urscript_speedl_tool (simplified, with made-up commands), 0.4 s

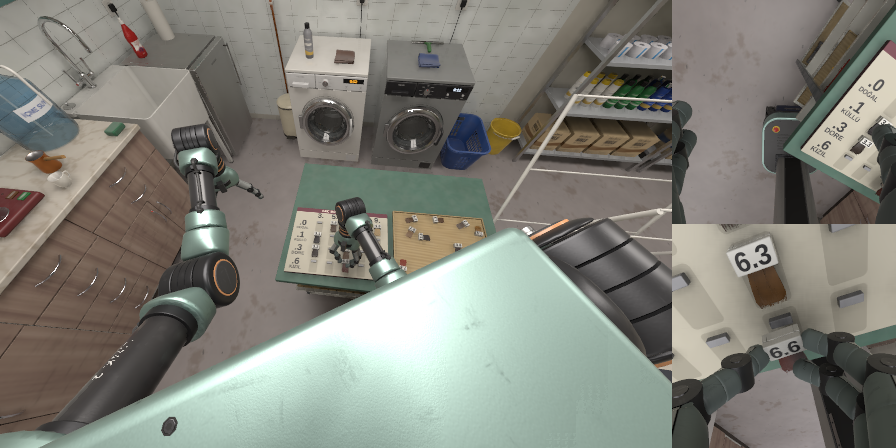R 33 769 285, -4 95 -31, 94 -7 -34, 19, tips 0 -19 145, 12 20 147, -12 14 145. L -313 578 407, 0 100 0, 91 0 41, 126, tips 0 75 145, 12 -74 147, -12 -74 147. Base. Head -24 60. Camera 830, 0 87 50, 100 0 0

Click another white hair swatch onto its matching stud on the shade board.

right: speedl(in_tool([0.008, -0.003, 0.015, -0.05, -0.07, 0.08]), a=5)
right: rq_move(246)
right: set_thumb([0.000, -0.003, 0.001])
right: set_index([0.000, 0.003, 0.001])
right: set_middle([0.000, 0.002, 0.003])
left: speedl(in_tool([0.000, 0.000, 0.000, 0.00, 0.00, 0.00]), a=5)
left: rq_move(0)
left: set_thumb([0.000, 0.000, 0.000])
left: set_index([0.000, 0.000, 0.000])
left: set_middle([0.000, 0.000, 0.000])
set_base([0.000, 0.000, 0.000])
set_head([0.00, 0.00])
